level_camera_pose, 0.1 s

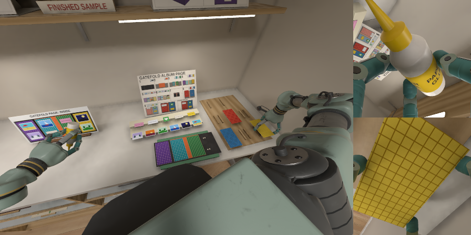R 584 636 470, 0 100 0, 97 0 25, 112, tips 0 -65 147, 55 32 148, -55 32 147. L -429 420 277, 6 29 95, -96 -25 14, 34, tips 0 35 147, 19 -9 145, -15 -12 144. Base. Head -29 49. Camera 685, 0 75 66, 100 0 0
R646659367500600500597500525112t500500500i500500500m500500500 L393605319506529595404475514034t500500500i500500500m500500500 B500500500 E500500

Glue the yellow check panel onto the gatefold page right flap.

R646651367500600501597500525109t500502500i499499500m501499500 L393605319506529595404475513019t500475491i497510497m505518493
